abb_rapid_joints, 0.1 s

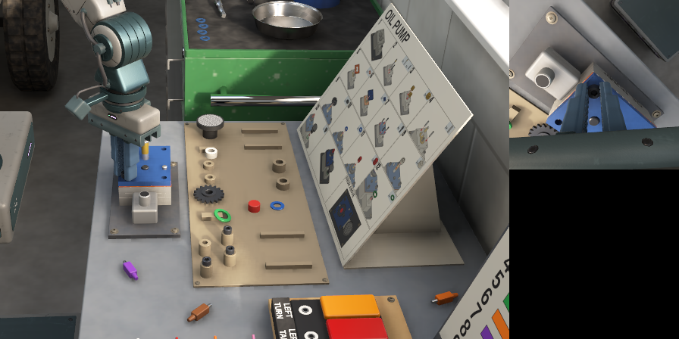R joints -13 11 -51 122 11 52 88, 379 -208 67, -1 0 -100, -74 67 1, 12. Torso joints 422. Base. Camera 431 -1311 766, 12 84 -53, 99 -11 5
MoveAbsJ [-13.3,11.0,-50.9,121.5,10.6,52.3,88.2], vmax, fine, tool0;
g_MoveTo 11.8;
Set_torso [421.6];
Set_base [0.0,0.0,0.0];

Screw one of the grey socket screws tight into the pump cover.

MoveAbsJ [-18.4,12.8,-57.6,121.3,13.7,52.9,115.5], vmax, fine, tool0;
g_MoveTo 0.0;
